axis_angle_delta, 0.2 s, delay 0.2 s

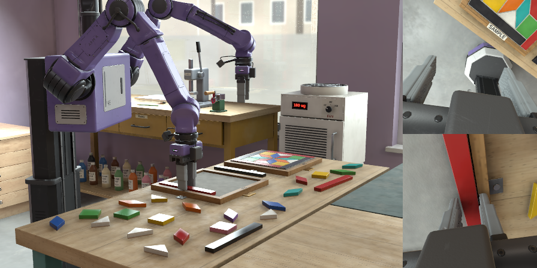R 448 -262 30, 0 0 -100, -41 -91 0, 29. L 530 294 224, 0 0 -100, 0 -100 0, 94. Base. Camera 832 -1747 445, -22 96 -17, 98 22 -1

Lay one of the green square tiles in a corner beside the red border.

right position: -1.2 -1.6 2.4; rotation: 0.00 0.02 1.00 1.3
base: 0.0 0.0 0.0
